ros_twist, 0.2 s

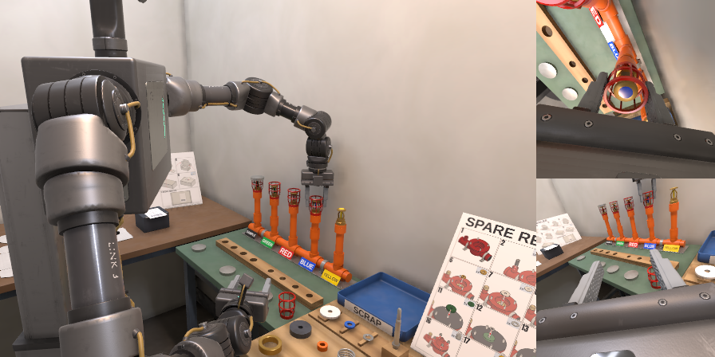R 333 -3 186, 31 95 1, 95 -31 0, 66. L 597 429 238, 0 1 -100, 99 -16 0, 50. Base. Camera 268 -837 668, 12 96 -25, 99 -12 1

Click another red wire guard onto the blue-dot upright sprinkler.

right_twist: {linear: {x: 0.000, y: 0.000, z: 0.000}, angular: {x: 0.00, y: 0.00, z: 0.00}}
right_gripper: {position: 0.066}
left_twist: {linear: {x: 0.001, y: 0.001, z: 0.019}, angular: {x: 0.00, y: 0.02, z: 0.00}}
left_gripper: {position: 0.040}
cmd_vel: {linear: {x: 0.000, y: 0.000}, angular: {z: 0.00}}
